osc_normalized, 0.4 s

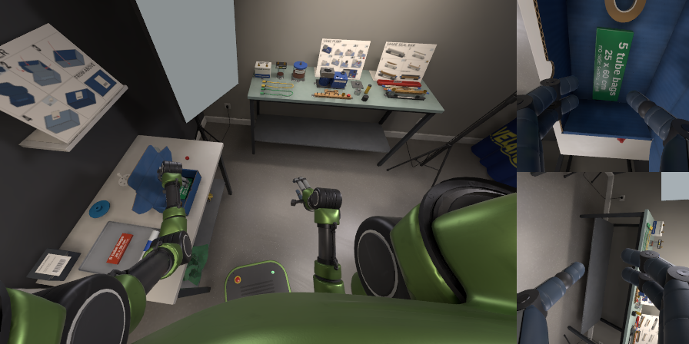R 441 -261 243, 83 9 -54, 54 6 84, 40, tips 0 -29 145, 12 28 147, -12 28 147. L 640 337 109, 19 -6 -98, 29 96 -1, 52, tips 0 35 145, 12 -34 147, -12 -34 146. Base. Camera 103 -12 951, 53 -10 -84, -18 -98 0

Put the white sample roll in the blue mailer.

[-0.002, -0.001, 0.001, 0.000, 0.000, 0.000, 0.37, 0.000, 0.000, 0.000, 0.000, 0.000, 0.000, 0.000, 0.000, 0.000, -0.549, -0.053, 0.148, -0.181, -0.231, 0.054, 0.23, 0.000, 0.001, -0.002, 0.000, 0.003, -0.003, 0.000, 0.002, -0.003, 0.000, 0.000, 0.000]
